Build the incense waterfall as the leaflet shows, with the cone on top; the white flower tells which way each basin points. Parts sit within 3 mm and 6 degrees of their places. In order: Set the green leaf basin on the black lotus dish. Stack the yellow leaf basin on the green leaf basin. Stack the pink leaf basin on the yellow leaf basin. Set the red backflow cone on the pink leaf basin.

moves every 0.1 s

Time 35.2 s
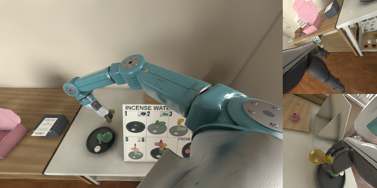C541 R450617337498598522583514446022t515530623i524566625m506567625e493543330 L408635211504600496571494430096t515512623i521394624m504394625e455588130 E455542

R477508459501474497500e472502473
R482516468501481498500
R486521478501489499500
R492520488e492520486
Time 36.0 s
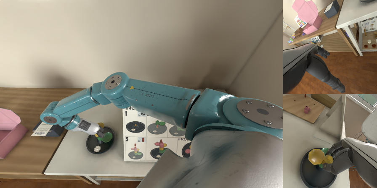C541 R441627322495597522595512472022t515530624i524566625m506567625e483552317 L408635211504600496571494430096t515512623i521394624m504394625e455588130 E455542

hold
Rt503519494i498489496
R501500499501500500500
R502500499502501500500
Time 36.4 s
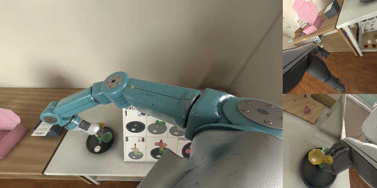C541 R441627322495597523595512472022t516529624i524566625m506567625e483552318 L408635211504600496571494430096t515512623i521394624m504394625e455588130 E455542

R503500499502502499500e502504501
R502500500e502506500
R501503500e502507499
R499504500e501507498
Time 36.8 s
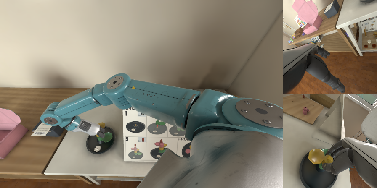C541 R442628322496597524595512471022t516529624i524566625m506567625e483554318 L408635211504600496571494430096t515512623i521394624m504394625e455588130 E455542

R500506500e501508498
R500506500e501507498
R500506500e501507498
R500505500e501507498
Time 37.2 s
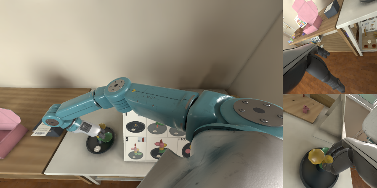C541 R442630322496597524595511471022t516529624i524566625m506567625e484557317 L408635211504600496571494430096t515512623i521394624m504394625e455588130 E455542

R500504500
hold
hold
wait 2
Rt501515496i498491498m501492497
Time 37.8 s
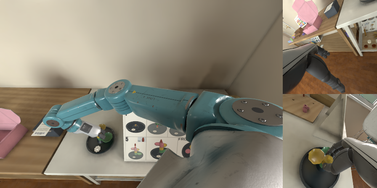C541 R442631322496597524595512471022t516529624i524566625m506567625e484558317 L408635211504600496571494430096t515512623i521394624m504394625e455588130 E455542

Rt500505499i499497499m500497499
Rt500499500i500501500m500501500
Rt500499500i500501500
Rt500499500i500502500m500502500
Rt500498500i500502500m500502500
Rt500497500i500503500m500503500
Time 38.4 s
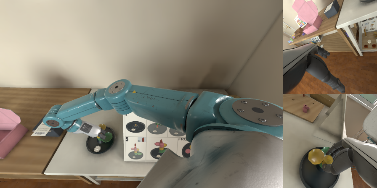C541 R442631322496597524595512471028t516526624i524569625m506569625e484558317 L408635211504600496571494430096t515512623i521394624m504394625e455588130 E455542

hold
Rt500497500m500501500
Ri500501500
R500499500t500496500i500503500m500502500
R500491500t500495500i500504500m501504500
R500481501
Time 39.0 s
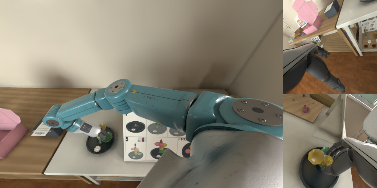C541 R442630322496597524595512471037t516521624i524573625m506573625e484558317 L408635211504600496571494430096t515512623i521394624m504394625e455588130 E455542

R500468502i500502500
R501461507
R506467525500500501500
R512478546500500502500
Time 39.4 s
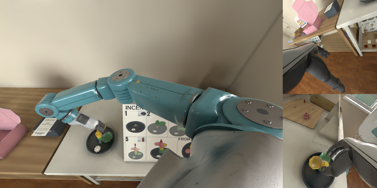C541 R443616326495597525595512471041t515519624i524575625m507575625e487550323 L408635211504600496571494430096t515512623i521394624m504394625e455588130 E455542

R518489557501500503500e523487525
R524494558501501503500e527489525
R532497554501505503500e534493527
R538499549500510504500e540496527
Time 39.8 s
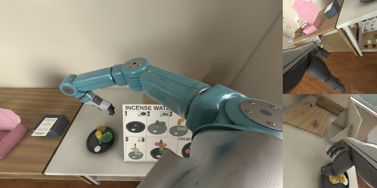C541 R452613349491596526593517468041t515519624i524575625m507575625e498546334 L408635211504600496571494430096t515512623i521394624m504394625e455588130 E455542

R546502541499517505500e547498527
R552503532498523505500e553499525
R557504522498527505500e559501522
R560504515498530504500e562501518
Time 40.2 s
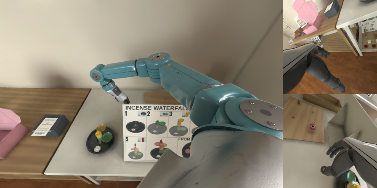C541 R473614363492596526578522442041t515519624i524575625m507575625e520546345 L408635211504600496571494430096t515512623i521394624m504394625e455588130 E455542

R562505508497532504500e563501513
R562507504496533504500
R561509504495533504500
R561511505495534504500
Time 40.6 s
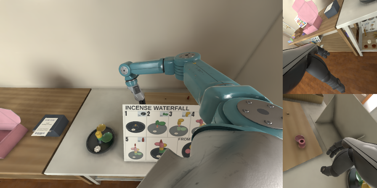C541 R499617366498597524542523412041t515519624i524575625m507575625e547547348 L408635211504600496571494430096t515512623i521394624m504394625e455588130 E455542

R557514508495533504500
R552517512495531504500
R540521515496525504500
R529523516498518503500
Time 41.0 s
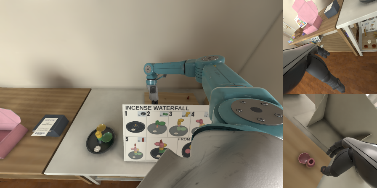C541 R520624370501598517499517402041t515519624i524575625m507575625e565548344 L408635211504600496571494430096t515512623i521394624m504394625e455588130 E455542

R517522512499510502500
R508519507
R502511502500500500500
hold
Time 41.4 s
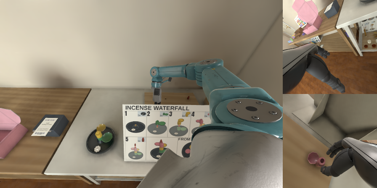C541 R525631374501599516489516402041t515519624i524575625m507575625e565551343 L408635211504600496571494430096t515512623i521394624m504394625e455588130 E455542

R500500500
hold
hold
R500509500
R501517501e492505502
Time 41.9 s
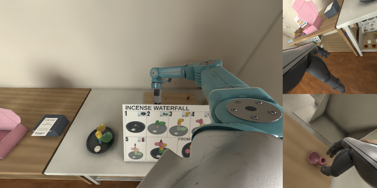C541 R525634374502599516490516402041t515519624i524575625m507575625e565552344 L408635211504600496571494430096t515512623i521394624m504394625e455588130 E455542

R501522501t500504500i500498500m500498500
R500521502500500500500t500502500
R500519501t500502500i500499500m500499500
R500514501t500509499i499496499m500496499
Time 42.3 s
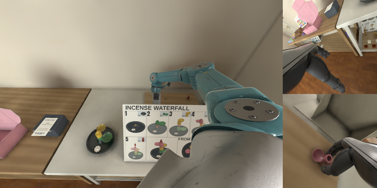C541 R525642374502599516490516402037t516521624i524573625m507573625e561555344 L408635211504600496571494430096t515512623i521394624m504394625e455588130 E455542

R500507500t499500500i499500500m499500500
Rt500507499i500496500m500496499
R501500500t500497501i501500501m500499501
Rt500501500m500499500
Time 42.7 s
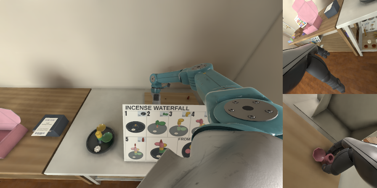C541 R525643374502599516490516402031t515525624i524571625m506570625e560556344 L408635211504600496571494430096t515512623i521394624m504394625e455588130 E455542

Rt500508499i500497500m500496500
Rt501517496i499492498m500492498
Rt500499501i500497500m500499501
Rt500498500
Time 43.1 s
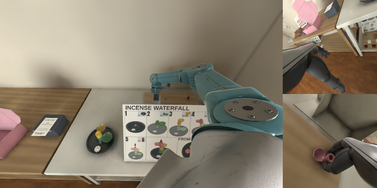C541 R525643374502599516490516402026t515528624i524568625m506569625e560556344 L408635211504600496571494430096t515512623i521394624m504394625e455588130 E455542

Rt500506499i500496500m500496499
Rt501516495i499493498m500492497
Rt501513496i499494498m500494497
R500499500t501513497i499493499m500493498
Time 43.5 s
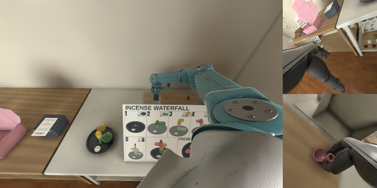C541 R525643374502599516490516402023t515529623i524567625m507568625e560556344 L408635211504600496571494430096t515512623i521394624m504394625e455588130 E455542

R500494500t501513497i499493499
R500487500i499493498
R500479500t501514496
R499474500i499493498m499492497
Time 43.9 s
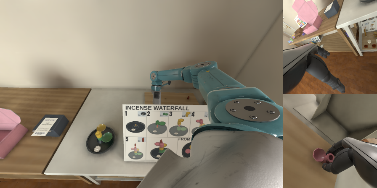C541 R525637374502599516490516402023t515529624i524567625m507568625e562554344 L408635211504600496571494430096t515512623i521394624m504394625e455588130 E455542

R499476500t502517495i499492498m499491497
R500482500t502519494i498491498m499490497
R500491500
R500497500i498490497
